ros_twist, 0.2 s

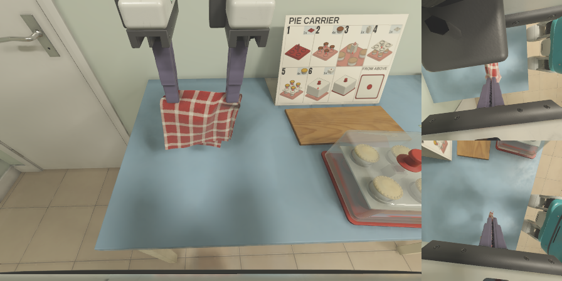R 433 -43 1077, 0 0 -100, -100 -3 0, 3. L 432 74 1077, 0 0 -100, -100 -2 0, 2. Base. Head 0 52. Camera 145 0 1298, 62 0 -79, 0 -100 0

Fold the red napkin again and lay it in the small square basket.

right_twist: {linear: {x: 0.004, y: 0.000, z: 0.105}, angular: {x: 0.00, y: 0.00, z: 0.00}}
right_gripper: {position: 0.005}
left_twist: {linear: {x: 0.003, y: 0.000, z: 0.105}, angular: {x: 0.00, y: 0.00, z: 0.00}}
left_gripper: {position: 0.000}
cmd_vel: {linear: {x: 0.000, y: 0.000}, angular: {z: 0.00}}
head: {pan: 0.00, tilt: 0.00}
